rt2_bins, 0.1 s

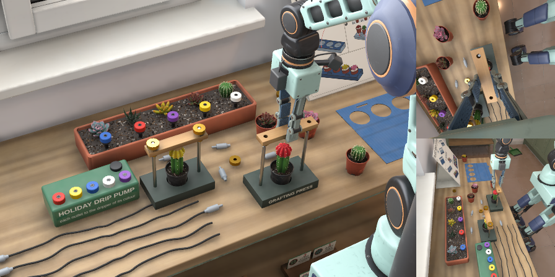R 409 15 182, 1 1 -100, -100 3 -1, 27. Base. Camera -477 704 1183, 64 -36 -68, -47 -88 2

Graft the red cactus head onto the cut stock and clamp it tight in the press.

0 128 128 126 128 128 128 224 128 128 128
